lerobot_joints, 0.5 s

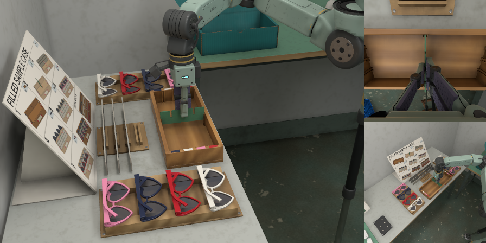R joints 45 105 -86 110 -75 88 51, 678 93 64, 0 0 -100, 25 -97 0, 2. Torso joints 618. Base. Camera 583 1171 693, 8 -85 -52, -100 -7 -3
{"j1.pos": 45.0, "j2.pos": 104.6, "j3.pos": -86.2, "j4.pos": 110.0, "j5.pos": -74.8, "j6.pos": 88.4, "j7.pos": 51.1, "grip.pos": 2, "t1.pos": 618.1, "forward.pos": 0.0, "left.pos": 0.0, "turn_left.pos": 0.0}

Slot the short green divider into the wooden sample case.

{"j1.pos": 44.7, "j2.pos": 103.5, "j3.pos": -88.0, "j4.pos": 110.6, "j5.pos": -76.5, "j6.pos": 87.1, "j7.pos": 51.4, "grip.pos": 14, "t1.pos": 618.1, "forward.pos": -0.2, "left.pos": 0.2, "turn_left.pos": 0.0}
